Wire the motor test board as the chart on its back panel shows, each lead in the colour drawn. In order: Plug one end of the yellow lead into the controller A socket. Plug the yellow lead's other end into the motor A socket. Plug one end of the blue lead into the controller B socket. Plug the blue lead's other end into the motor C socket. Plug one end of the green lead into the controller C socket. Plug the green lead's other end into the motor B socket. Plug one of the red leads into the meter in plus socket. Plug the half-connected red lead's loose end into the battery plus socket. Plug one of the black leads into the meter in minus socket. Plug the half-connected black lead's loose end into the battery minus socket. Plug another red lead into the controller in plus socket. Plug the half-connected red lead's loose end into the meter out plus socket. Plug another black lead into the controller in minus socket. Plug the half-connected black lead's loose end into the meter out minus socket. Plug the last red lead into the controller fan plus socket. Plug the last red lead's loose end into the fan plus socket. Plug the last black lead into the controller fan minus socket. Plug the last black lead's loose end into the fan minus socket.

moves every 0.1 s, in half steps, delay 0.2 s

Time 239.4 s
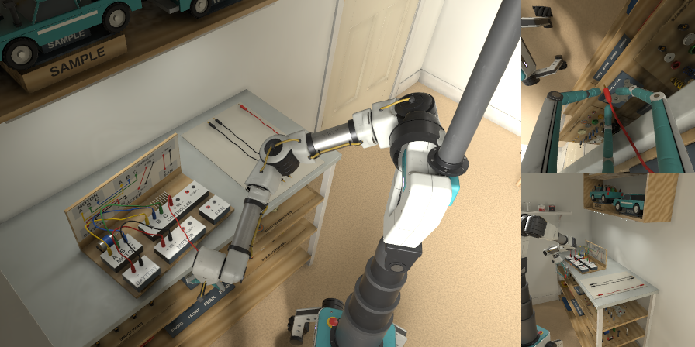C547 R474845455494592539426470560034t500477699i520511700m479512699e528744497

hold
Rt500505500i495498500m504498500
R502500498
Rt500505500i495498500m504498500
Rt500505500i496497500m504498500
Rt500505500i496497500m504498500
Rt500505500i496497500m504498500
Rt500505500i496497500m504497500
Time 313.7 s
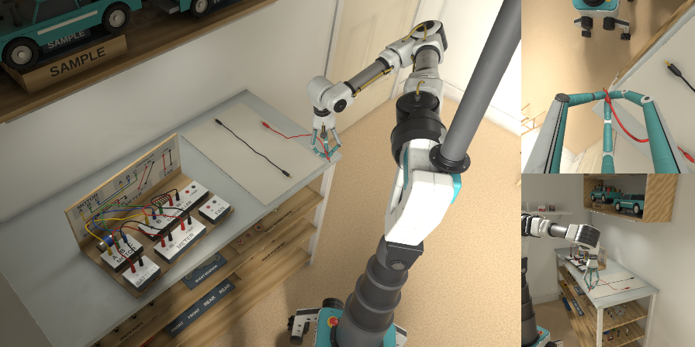C547 R573800564517599501417513555006t500489699i507503699m490505699e645697582

R448388552507478520500e533500487
R448388552505478516500e514508495
R446386554500478510500
R442384546496476506500
R435386533494474504500
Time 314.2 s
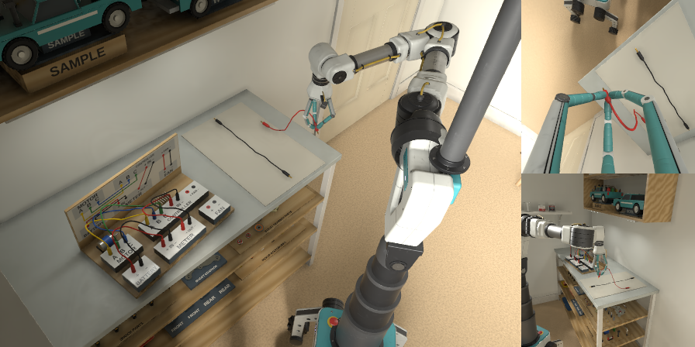C547 R561777577503600506408500540006t500490698i507504699m490505699e650697580

R427388513494472506500
R422392491498470506500
R421398467500468506500
R420406445504468506500
R421416427506468506500
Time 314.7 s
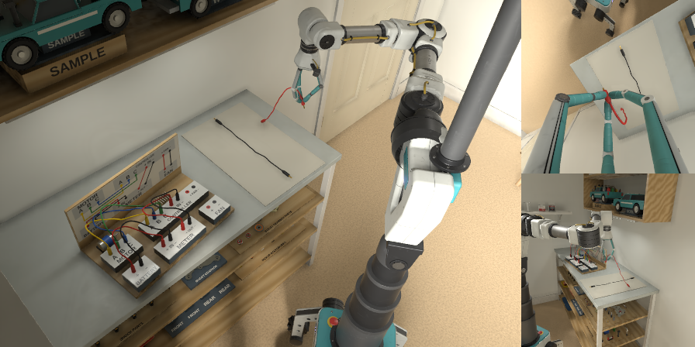C547 R546754580498600503402498520006t500490698i507504699m490505699e637697585

R421424415508468508500i482493493
R422430409508468508500
R424436405506468506500
R424444399504468506500
R426452395504468506500e398480492
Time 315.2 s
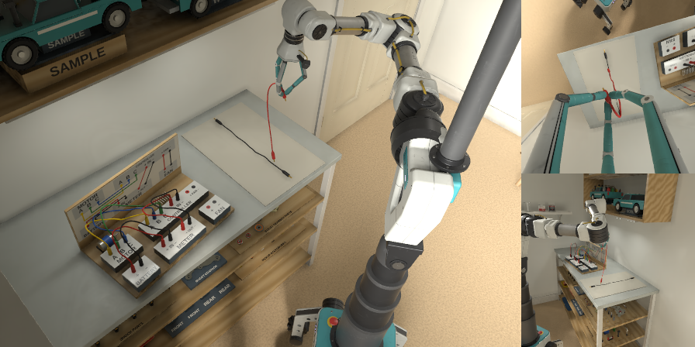C547 R528738563492599506400492496006t500490698i507504700m490506699e615695587

R428460391504468506500e402478488
R430466387504470506500e401476482
R433476383502470504500e399478476
R435484381500472504500
R443490378500470504500
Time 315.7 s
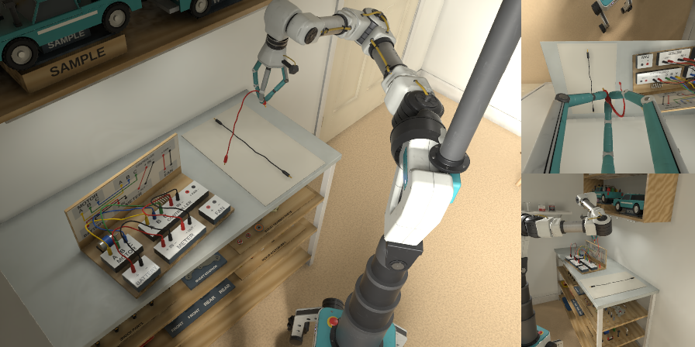C547 R511730541487599507404489473006t500490698i507504700m490506699e590690584

R451494372500470504500
R465498369500468504500
R477500365498468502500
R491502364498468502500t500509497i481493492m518492492
R503502364498468502500e430490455
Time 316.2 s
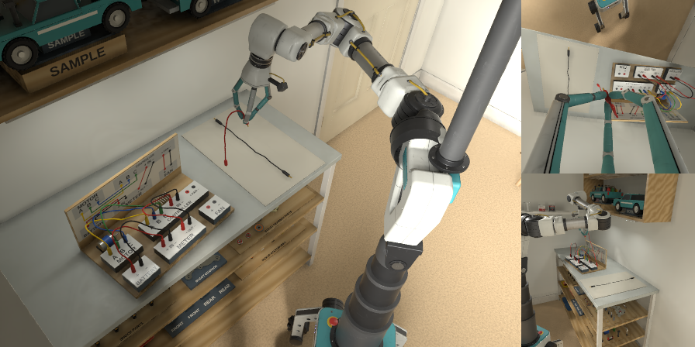C547 R500729514484599504413488452006t500490698i507504700m490506699e569687576

R515504364500468502500e432488451
R525506365500468502500e436490451
R533516367500466500500e438494450
R535526371500466498500
R535548381500464496500
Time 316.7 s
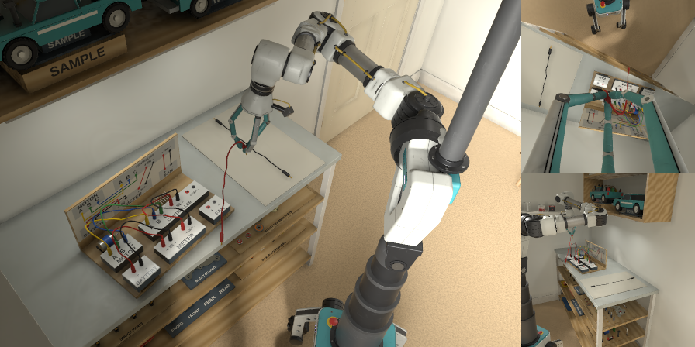C547 R503731485483598500427487433006t500490698i506504700m490506699e552685564

R532570395502464494500
R525594419504466494500
R518612445506470492500
R511626468506474492500
R504632488508476492500
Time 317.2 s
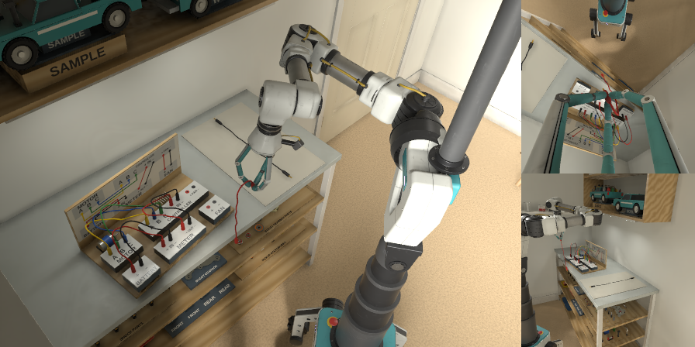C547 R509747464487599498446492416006t500490698i506504700m490506699e539691552

R496632506506478492500
R485628521506480494500e514568513
R470618539502484498500
R452602556498486502500t500508497m518493493
R435580572494488504500
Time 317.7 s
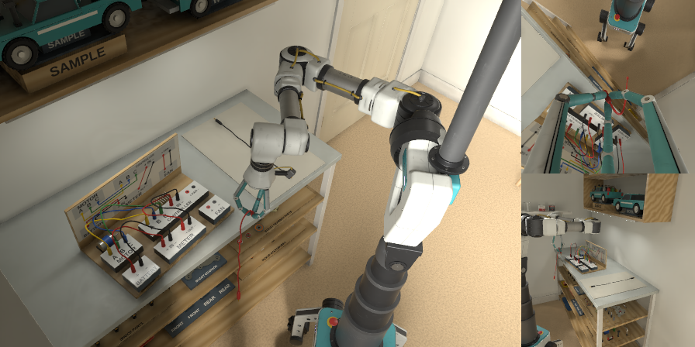C547 R506777467493600501461498408006t500490698i506504700m490506699e539707552

R421558585490490506500
R414536593488494510500
R410522597486496511500
R408514596486498511500
R406512596484498511500e550504540
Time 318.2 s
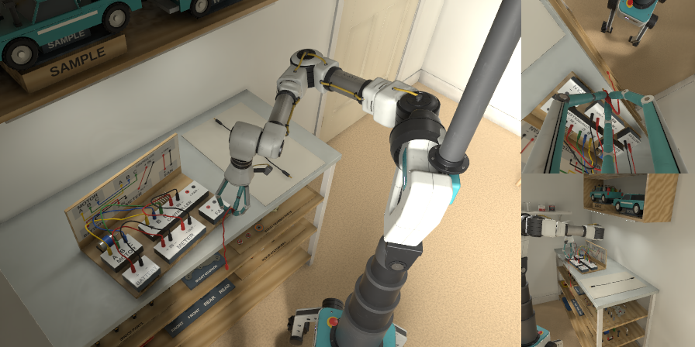C547 R490788484489599493466490406006t500490698i506504700m490506699e551713563

R406514596484498511500e541500532
R406512596484498511500
R408514596486498511500
R410516595486498511500
R419526585488498512500
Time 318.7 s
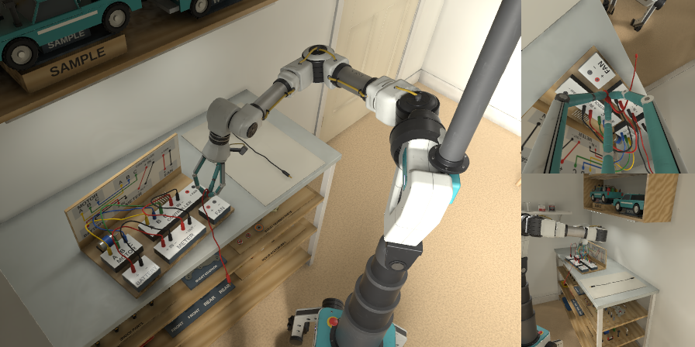C547 R470791504482597481469476408006t500490698i506504700m490506699e559714569

R431538571490498508500
R448546552494498506500
R465548535
R481538519
R492520508
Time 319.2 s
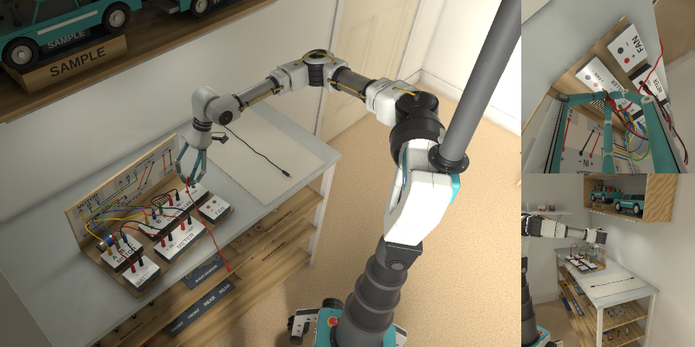C547 R455799519478594474472468409006t500490698i507504700m490506699e558718567

hold
hold
hold
hold
hold
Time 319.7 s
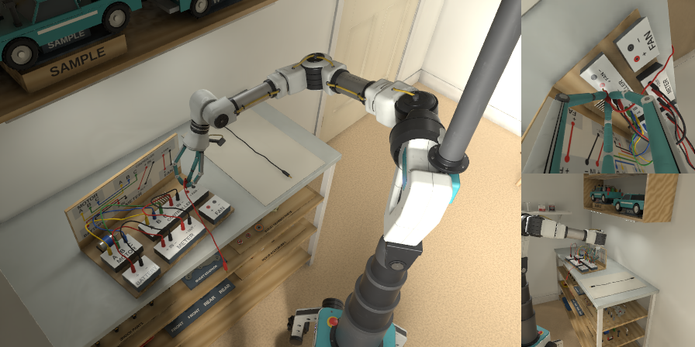C547 R454802520477594474472468409006t500490698i507504700m490506699e557720567

hold
hold
hold
hold
R504500500496500500500
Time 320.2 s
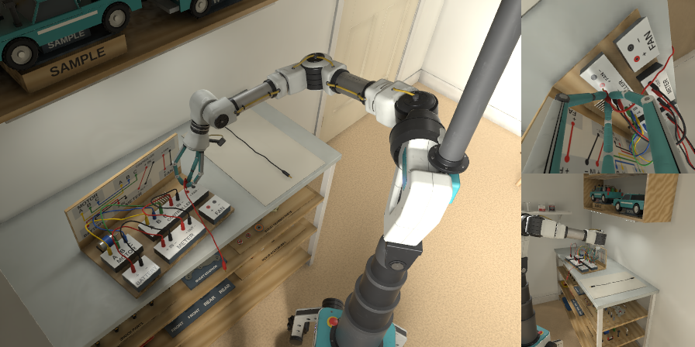C547 R454802520477594474472468409006t500490698i507504700m490506699e557720567

R506504504490500500500
R508508508486502499500t500507498i480494491m519492492
R508508508484502499500
R504508502
R500506498494500500500m518493493
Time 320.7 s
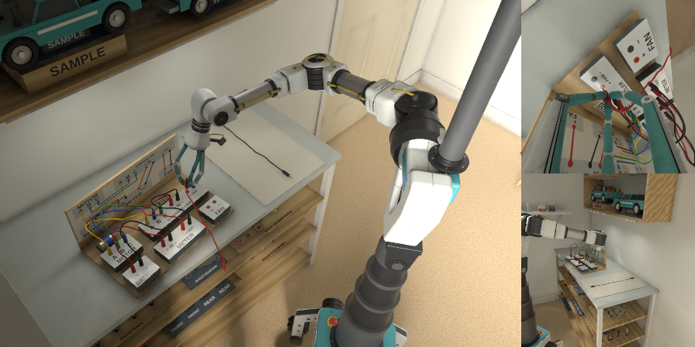C547 R455803521478592468471462412007t500490698i506504699m490506699e559721568

R496504494e494500496
R496506494e490500494
R498506496
R500508498
R502506498
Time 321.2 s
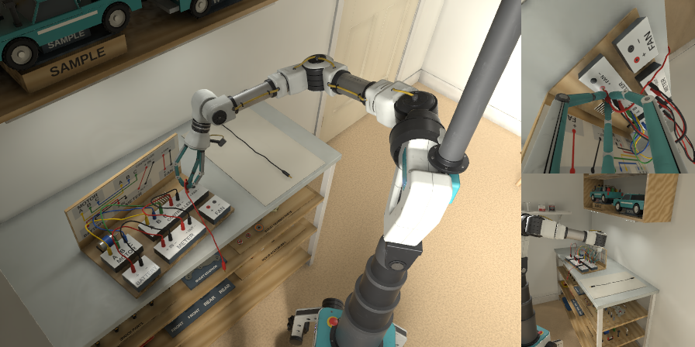C547 R454805521478591465471460413007t500490698i506504699m490506699e559721567

hold
hold
R500500494514500493500t500510497i478491490m522491491
R498498492527500483500t500515495i473489487m527488488
R494496488537500477500t500515494i472488486m528488487
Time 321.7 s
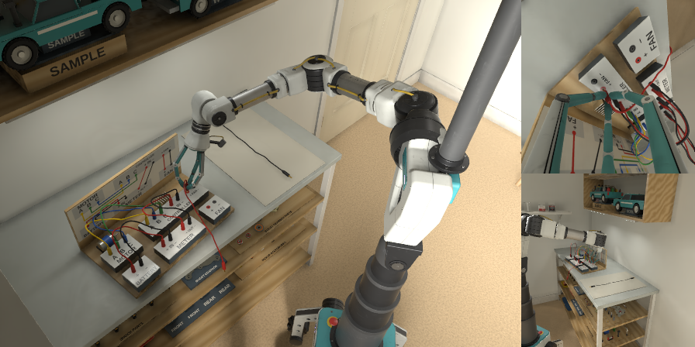C547 R454806521478592467471461412006t500490698i506505699m490506699e558722567

R492498488541500474500i471488486m528487487
R494498488541500474500
R496500490541500474500i472488486m527487487
R500506494529500481500
R502512498
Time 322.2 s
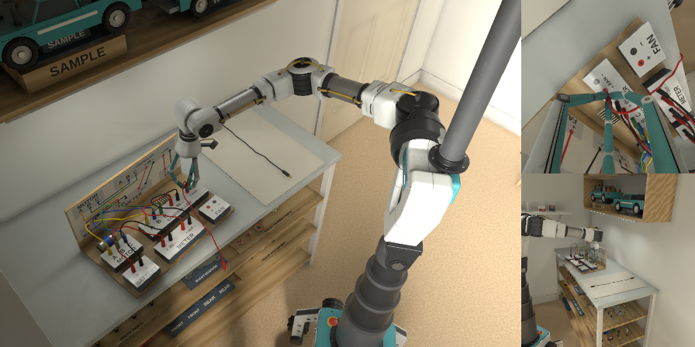C547 R454806520497600495467495406005t500491698i506505699m491506698e543718554

R506518504
R506522506
R506526506
R506530504
R506530502e500506496
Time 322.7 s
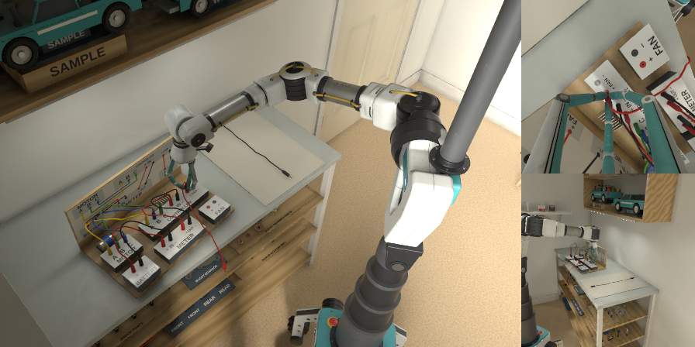C547 R454808520500600499467499406005t500492698i506505699m491506698e540718550

R508532502e498508496
R506532502502500498500t500516493i476485488m524485489
hold
hold
hold
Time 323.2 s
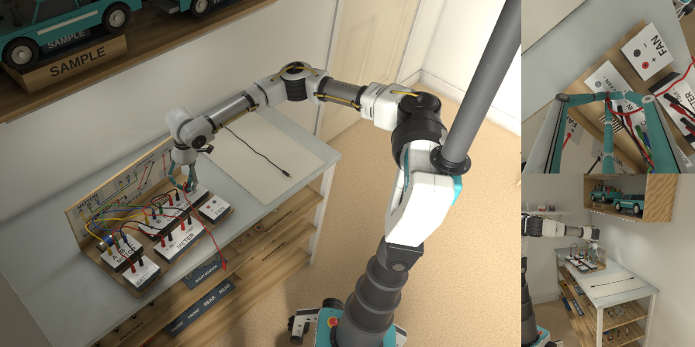C547 R454810521499600500467499406004t500491697i506503698m491506698e539718550

hold
R506512498t500512496i481490492m518489493
R504504496t500504499i493496498m506496498
R504494498500500500500t500499500i501500500m500501500
R506480500t500499500i501501500m499501500
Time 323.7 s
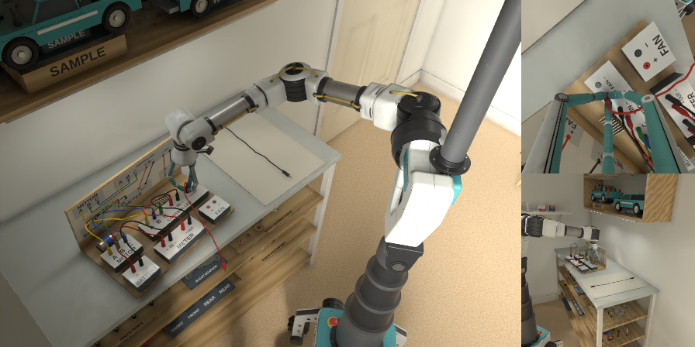C547 R454810521499600500467500406005t500491697i506503698m491506698e539718550

R516456511502508502500t500499500i502501500m499501500
R529434521504516502500t500498500i502501500m499500500
R547428526506528502500t500494500i506504500m497501499
R561438516508536502500t500489501i511507500m492504500
R569456485510542504500t500490502i510507501m492504501
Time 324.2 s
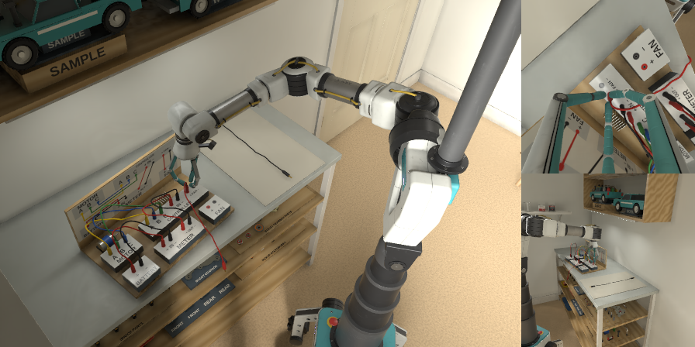C547 R457802524498600502460501408014t500487697i510505698m487508698e544714556

R572472453510544506500i507505501e529488529
R575482427510544508500t500497501
R577486419508544508500
R577488415508544508500
R577490417508544508500
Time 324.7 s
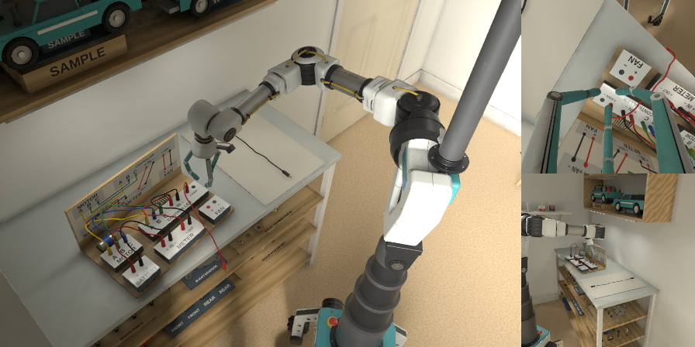C547 R472795516495599510433504426035t500476699i520512699m479512699e550712562

R575490417508544508500
R573490417508544508500
R569492417508544510500e477512475
R565498414508544510500e469512467
R555506412508544510500e462520454
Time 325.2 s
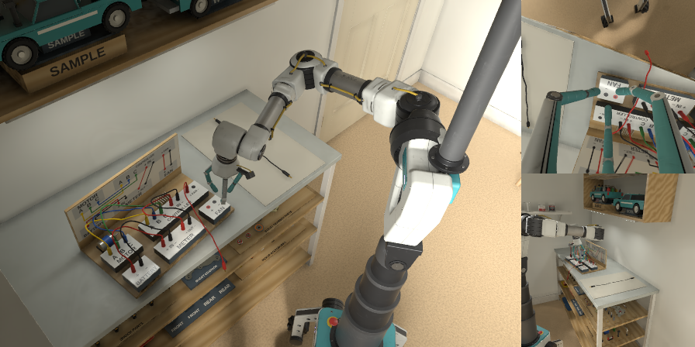C547 R488793499492598517413502451035t500476699i521512699m479512699e547715559

R546514410506544512500
R536524409505544514500
R526530407505544516500e455538426
R522536405505544516500e449520418
R518538405505542516500e447510412
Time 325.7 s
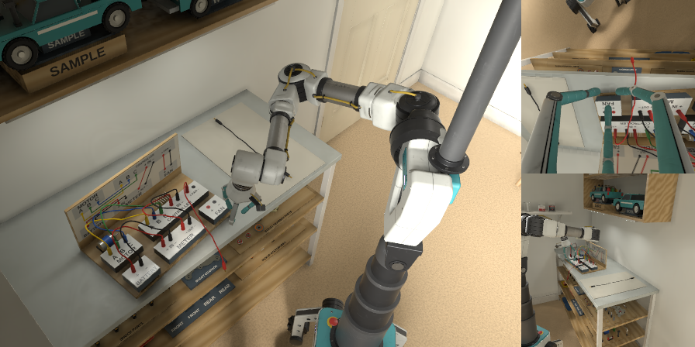C547 R497797480490596525402494481035t500476699i520512699m479512699e538721547

R516540407505542516500e448498406
R516542411505542516500e454506404
R513550418505542518500e462510404
R511560426505542518500e470514409
R504572438503542520500e481528417
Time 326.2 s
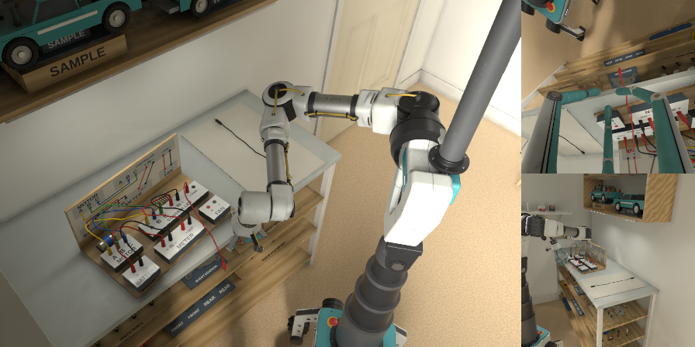C547 R499806462488593533402483512035t500476699i520512699m479512699e526723526

R500584450503540520500e493546426
R497598464503540520500e505564436
R495608476503540520500
R491614486503538522500
R488612494503534522500
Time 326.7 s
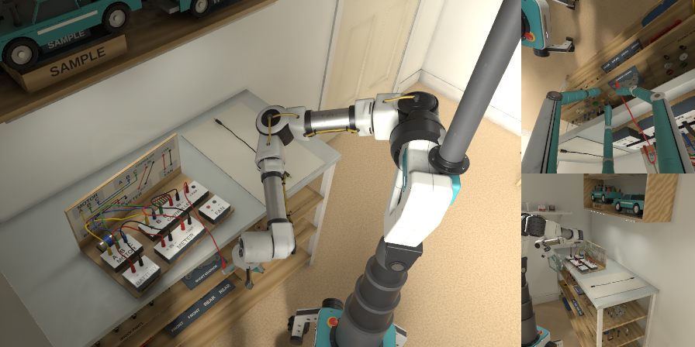C547 R499825452486590541414469540035t500476699i521512699m479512699e525733509

R490596498503528518500e522558461
R492570500501520514500
R496540498
R498516500500504504500
R502504498
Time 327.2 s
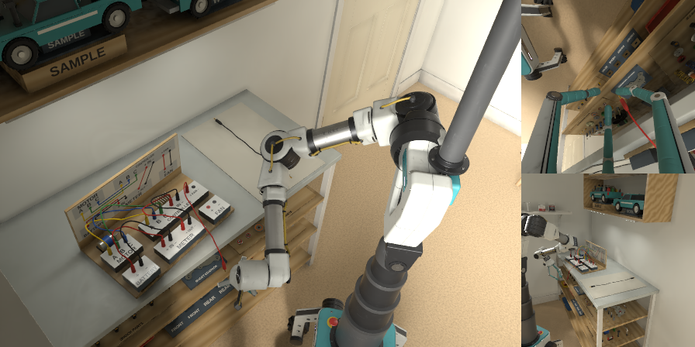C547 R497843452484587546427458555035t500476699i521512699m479512699e529744501

hold
R502498498
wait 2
R498496508496502496500t500502499i497498499m502498499
R493494520490502494500t500507498i491495498m508495498
R487492536482502487500t500502500i497498500m502499500
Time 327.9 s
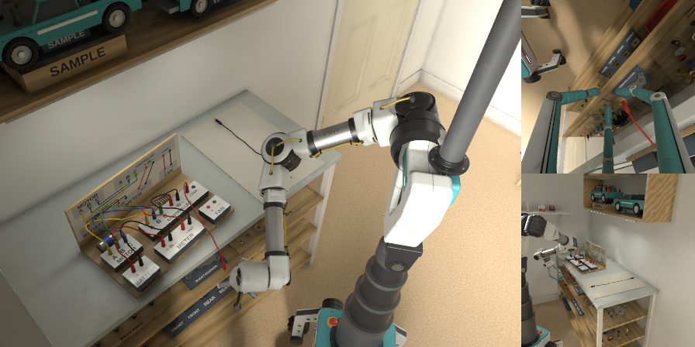C547 R497844452484588546428458555035t500476699i520512699m479512699e529745501

R480490547477502485500t500498501i503502501m498502501
R468490559477502485500
R457492564478502487500e509472578
R456494556486502491500
R460496542
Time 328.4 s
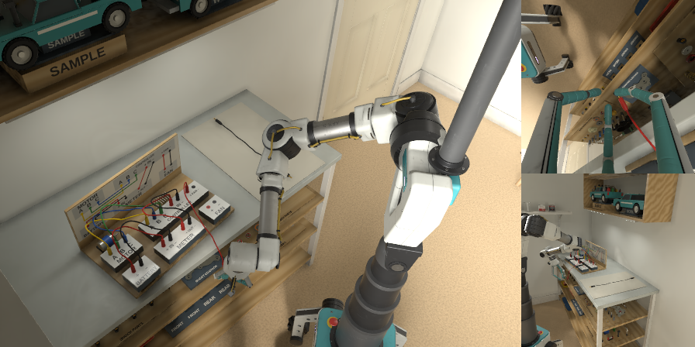C547 R493843460493594533426473561033t500477699i519511699m480512699e530741517

R477500523
hold
hold
hold
hold
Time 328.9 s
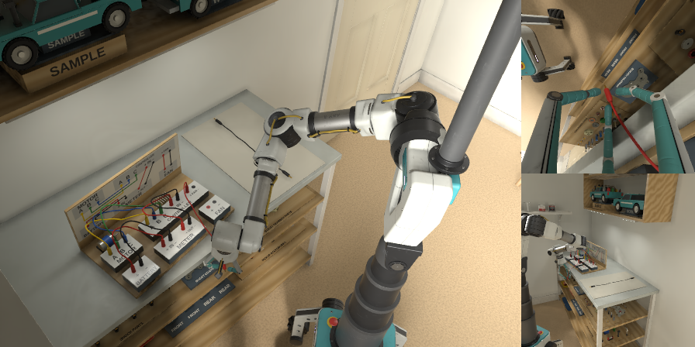C547 R487843468496596529425478563033t500477699i520512699m480512699e531739521

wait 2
R500500498t500504500i496498500m503498500
R500500500
Rt500505500i496497500m503498500
Rt500504500i496497500m503498500
Rt500504500i496498500m503498500
Rt500504500i496498500m503498500
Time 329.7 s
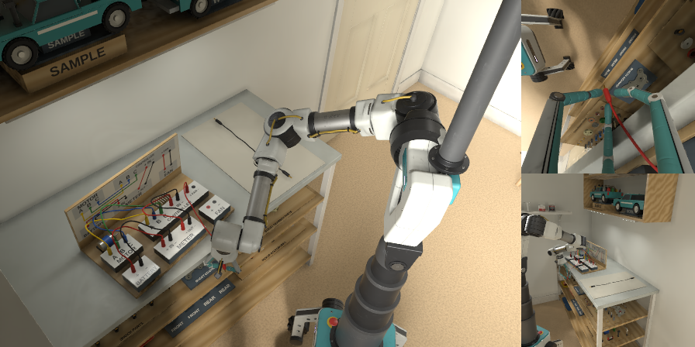C547 R487843468496596529425478563024t500482699i516509699m483510699e531739521

Rt500504500i496498500m503498500
Rt500504500i496498500m503498500
Rt500504500i496498500m503498500
Rt500504500i496497500m503498500
Rt500501500i500499500m504498500
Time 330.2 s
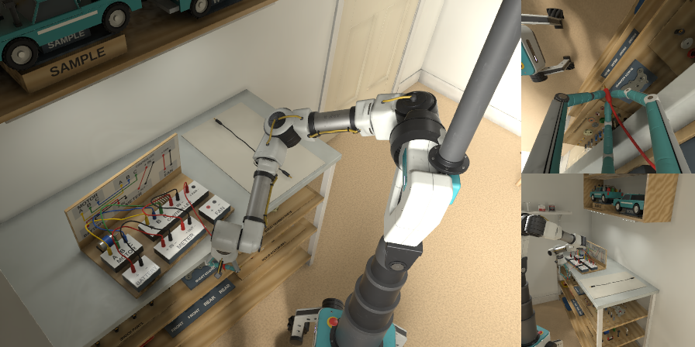C547 R487843468496596529425478563011t500489699i509506700m488507699e531739521

Rt500504498i495496497m505497498
Rt500509496i488493494m511494495
Rt500513495i483491492m515491493
hold
Ri484492494
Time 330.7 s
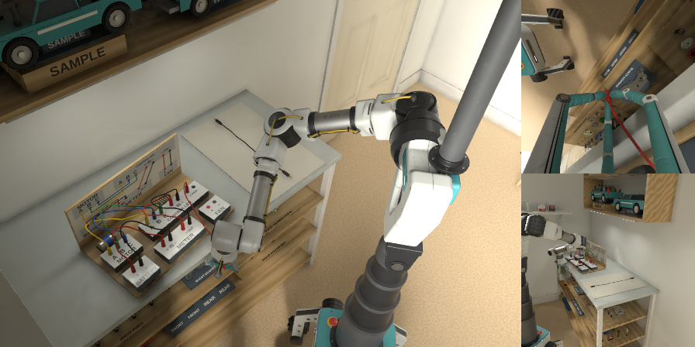C547 R487843468496596529425478563007t500491699i508504699m490506699e531739521

R506492492
R517482483500498500500i485492494m515492494
R525456479500492500500
R527426483500484502500e491462526
R520398495500476502500e490442542
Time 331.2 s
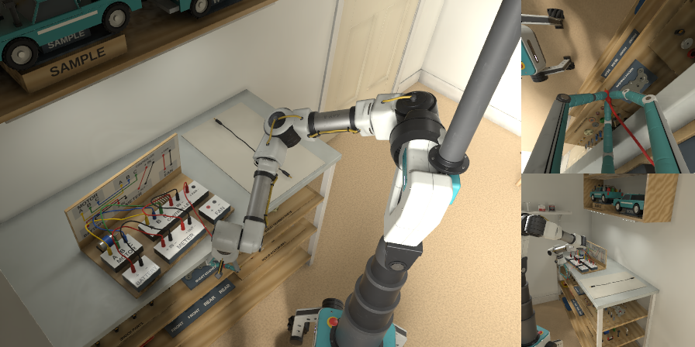C547 R488842466496596529425478562006t500491698i507504699m490506699e531738521

R516382505500468502500e492430550
R512372512500464502500e498424556
R511370514500462502500e500422554
R509370516500462500500e504420554
R509372518500462500500e508422552
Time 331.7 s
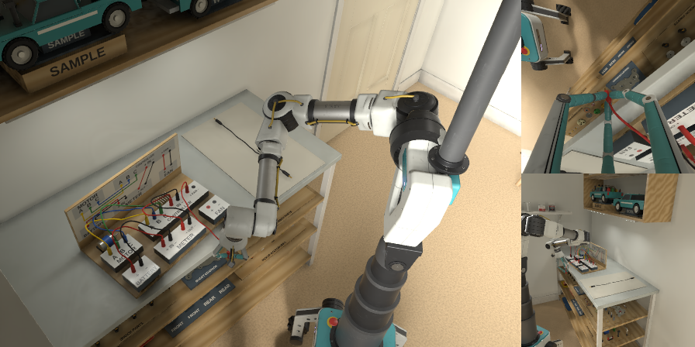C547 R491820466488596527414476546006t500491698i507504699m490506699e530724532

R503378528500460502500e518422561
R494392542500460502500e529426571
R480414561500458502500
R465440581500458502500
R454464596500458502500
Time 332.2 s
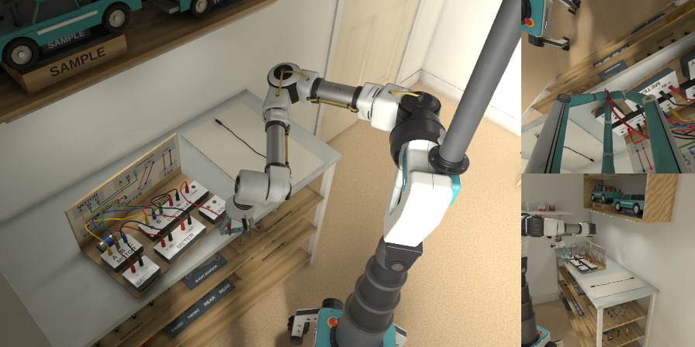C547 R491794472479596521405475519006t500491698i507504699m490506699e534708545

R446486606500460502500
R444504608500462502500
R444518604500466502500e564498563
R453532586500474502500e550506546
R464548563500482502500e533516527
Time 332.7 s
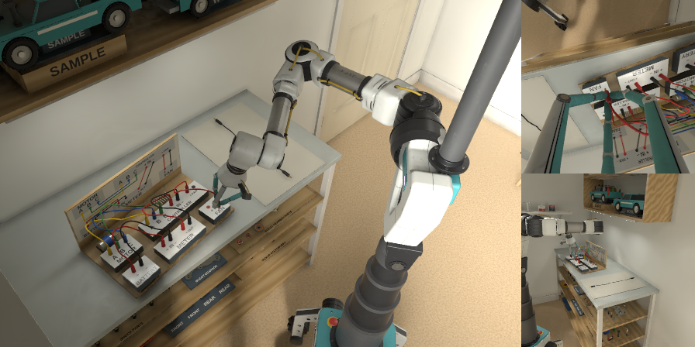C547 R480789493473595513404474490006t500491698i507504699m490506699e548704562

R475556537e518526513
R483554519t500510497i484493494e506526502
R492542508e502520500
hold
R500506498
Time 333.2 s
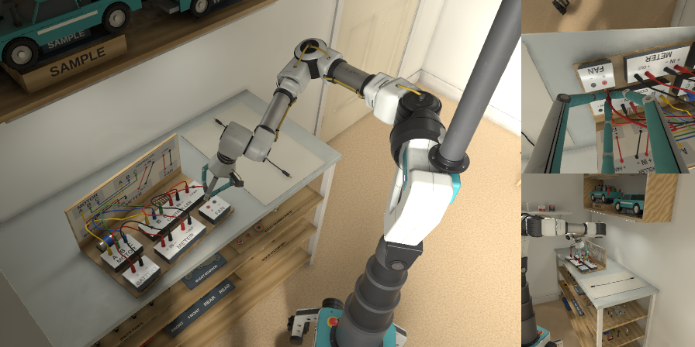C547 R473801505471595510406473480006t500492699i507505699m490506699e552708565

hold
R502498498
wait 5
R506504492498500502500
R510510488
R508512488498500502500
